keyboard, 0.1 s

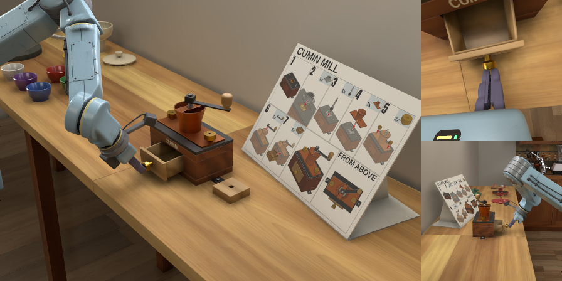R -160 632 1104, 46 82 35, 61 0 -79, 2. Base. Camera 672, 0 45 89, 100 -1 0

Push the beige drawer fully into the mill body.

> d7 w6 z4
